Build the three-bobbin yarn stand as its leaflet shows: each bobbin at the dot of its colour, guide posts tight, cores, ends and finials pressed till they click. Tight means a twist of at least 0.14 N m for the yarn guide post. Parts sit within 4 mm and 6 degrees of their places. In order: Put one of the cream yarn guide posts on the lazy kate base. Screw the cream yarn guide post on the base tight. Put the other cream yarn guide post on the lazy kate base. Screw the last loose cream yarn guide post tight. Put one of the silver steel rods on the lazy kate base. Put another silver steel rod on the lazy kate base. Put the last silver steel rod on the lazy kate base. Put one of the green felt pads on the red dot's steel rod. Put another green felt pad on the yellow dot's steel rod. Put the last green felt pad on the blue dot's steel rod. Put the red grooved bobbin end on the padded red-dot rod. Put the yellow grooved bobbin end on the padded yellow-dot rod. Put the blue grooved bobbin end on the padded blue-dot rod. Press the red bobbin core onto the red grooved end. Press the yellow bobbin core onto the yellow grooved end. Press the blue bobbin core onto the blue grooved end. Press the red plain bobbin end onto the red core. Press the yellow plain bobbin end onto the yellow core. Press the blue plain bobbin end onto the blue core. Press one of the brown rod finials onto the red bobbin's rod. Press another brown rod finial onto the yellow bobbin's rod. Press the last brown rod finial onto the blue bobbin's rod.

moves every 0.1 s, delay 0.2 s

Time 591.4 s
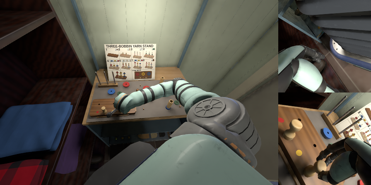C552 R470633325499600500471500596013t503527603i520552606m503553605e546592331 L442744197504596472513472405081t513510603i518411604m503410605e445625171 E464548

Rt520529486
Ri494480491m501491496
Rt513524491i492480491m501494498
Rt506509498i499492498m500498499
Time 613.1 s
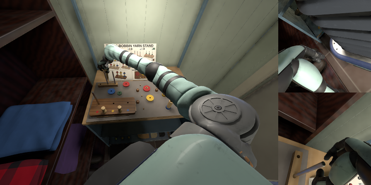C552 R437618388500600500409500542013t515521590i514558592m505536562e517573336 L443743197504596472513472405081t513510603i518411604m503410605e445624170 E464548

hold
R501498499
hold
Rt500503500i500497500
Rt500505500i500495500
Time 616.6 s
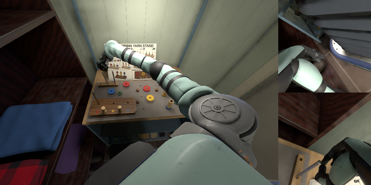C552 R440608379500600501406500533000t515531589i516542590m506537556e527572339 L443744197504596472513472405081t513510603i518411604m503410605e445624170 E464548

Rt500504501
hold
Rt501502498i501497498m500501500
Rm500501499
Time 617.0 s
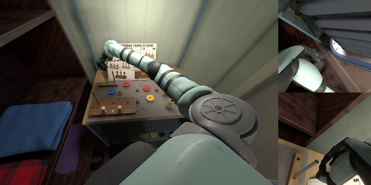C552 R438611386501600500409500540000t514534591i516543592m506536562e520571337 L443743197504596472513472405081t513510603i518411604m503410605e446624169 E464548

Rt500498499i500502499
Rt500491500i499511500m500500501
Rt499488501i498515501
R500499499i498512500
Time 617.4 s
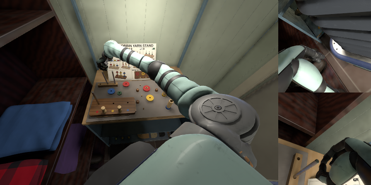C552 R437610386500600500409500540000t515531590i516546591m506537561e519571338 L442743197504596472513472405081t513510603i518411604m503410605e445624170 E464548

hold
Rt500498500
hold
hold
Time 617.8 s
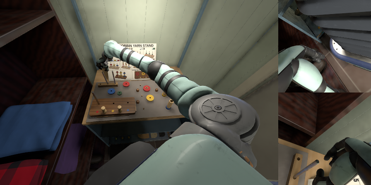C552 R437611386500600500409500540013t514521591i514558591m506537562e520571338 L442743197504596472513472405081t513510603i518411604m503410605e445624170 E464548

hold
R496508499500501500500
R492518498500502501500
R494519498
R498514499
R501507500
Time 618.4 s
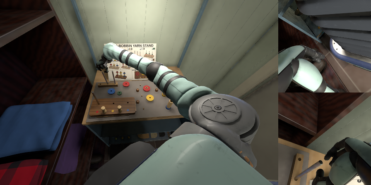C552 R435616386500600500409500542014t514521591i514558591m506537563e517573336 L443743197504596472513472405081t513510603i518411604m503410605e445624170 E464548

hold
hold
hold
R500499499t501505500i501495501
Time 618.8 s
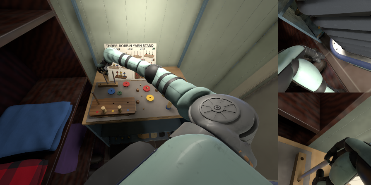C552 R435619386499600500409499542014t514521591i514558591m506537563e516574336 L442743197504596472513472405081t513510603i518411604m503410605e445624169 E464548

hold
Ri500495500
Rt500502500i500494500
Ri501494500
Rt500501500i501495500
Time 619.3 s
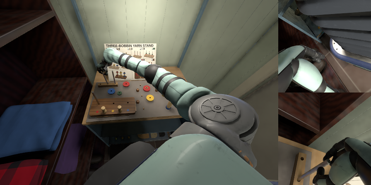C552 R435619386499600500409499542006t515526591i515553592m506537563e516574335 L443743197504596472513472405081t513510603i518411604m503410605e445624169 E464548

Rt500502500i501494500
Rt500503499i501494499
Rt500500499i500499499
Rt500503498i500498497m500500499
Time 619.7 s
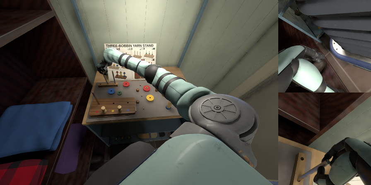C552 R435619386499600500409499542002t515527591i516547593m506537563e516574335 L443743197504596472513472405081t513510603i518411604m503410605e445624170 E464548

Rt501505497i501496496m500500497
Rt501506497i501495497
Rt501506497i501494497m500500497
R501496498t500506498m500500497
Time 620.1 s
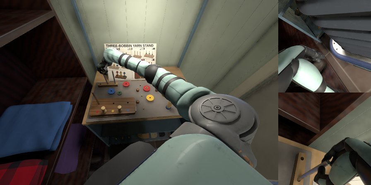C552 R435619386500600500409499542001t515528590i516546591m506537560e516574335 L443743197504596472513472405081t513510603i518411604m503410605e445624169 E464548

R501492499500500499500
R501485499m500500497
R501475497
R506472488500496500500
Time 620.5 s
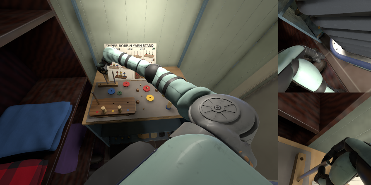C552 R435615386500600500409500542001t515528590i516546591m506537556e517573336 L443743197504596472513472405081t513510603i518411604m503410605e445624169 E464548

R515477472499490500500m500500498
R521486459499486500500
R524494453499484500500
R524497453499484500500m500501498
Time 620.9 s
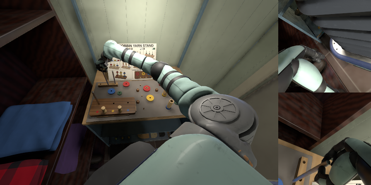C552 R440608375500600501405500530001t514528590i516546592m506537555e528573339 L443743197504596472513472405081t513510603i518411604m503410605e445624169 E464548

R523498453499484500500
R522499455499484499500
R520499460498486499500
R516499466498488499500
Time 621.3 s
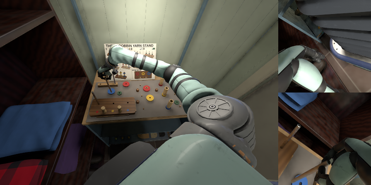C552 R450607355500600501400500507001t514528590i516546592m506538553e543577339 L442743197504596472513472405081t513510603i518411604m503410605e445624170 E464548

R513499472499490500500
R509498481499493500500
R505498491
hold
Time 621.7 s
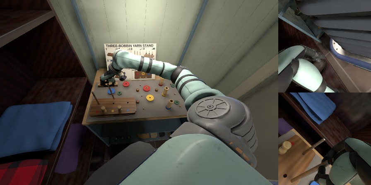C552 R456607343500600500400500492001t514528590i516546592m506538553e549577338 L442743197504596472513472405081t513510603i518411604m503410605e445624170 E464548

hold
hold
hold
hold
